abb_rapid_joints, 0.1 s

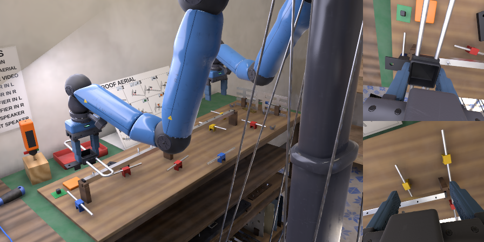R joints 14 27 78 0 -106 -14, 578 -342 162, 0 0 -100, 0 -100 0, 94. L joints 22 9 106 0 -112 -22, 460 370 169, 5 2 -100, 1 -100 -2, 49. Torso joints 797. Base. Camera -471 759 666, 71 -60 -38, -66 -75 -4
T_ROB_R: MoveAbsJ [14.3,27.1,78.5,0.0,-105.6,-14.3], vmax, fine, tool0;
T_ROB_R: g_MoveTo 94.0;
T_ROB_L: MoveAbsJ [22.0,9.4,106.1,0.0,-112.4,-21.7], vmax, fine, tool0;
T_ROB_L: g_MoveTo 49.2;
Set_torso [796.9];
Set_base [0.0,0.0,0.0];

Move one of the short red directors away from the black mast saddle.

T_ROB_R: MoveAbsJ [14.5,27.0,78.6,0.1,-105.6,-14.5], vmax, fine, tool0;
T_ROB_L: MoveAbsJ [21.8,9.2,106.4,-0.1,-112.5,-21.5], vmax, fine, tool0;
T_ROB_L: g_MoveTo 39.7;
Set_base [1.8,47.8,1.4];
